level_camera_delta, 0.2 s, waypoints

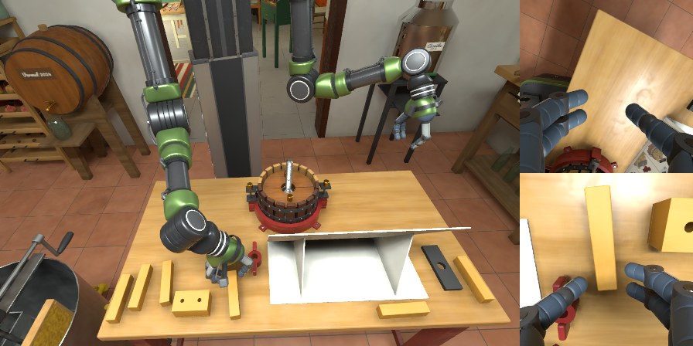R -102 670 320, 0 100 0, -99 0 -15, 39, tips 0 -29 145, 12 27 147, -12 28 146. L 465 517 692, 0 100 0, 36 0 -93, 40, tips 0 29 146, 12 -27 147, -12 -28 147. Base. Camera 730, -2 68 73, 100 3 0

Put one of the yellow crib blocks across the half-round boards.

R500513500500502500501t500500500i500501500m500500500 L500500500500500500501t500500500i500500500m500501500 B500501500
